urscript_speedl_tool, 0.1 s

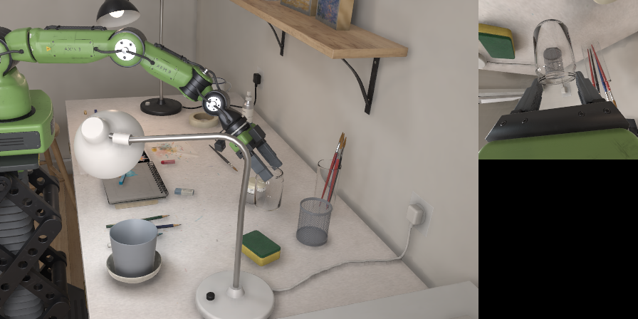R 120 607 1211, 68 68 -28, 38 0 93, 66. Camera 764, 3 43 90, 100 -6 0

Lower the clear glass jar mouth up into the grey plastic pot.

speedl(in_tool([0.018, -0.122, -0.085, 0.40, -0.03, 0.24]), a=5)
rq_move(93)
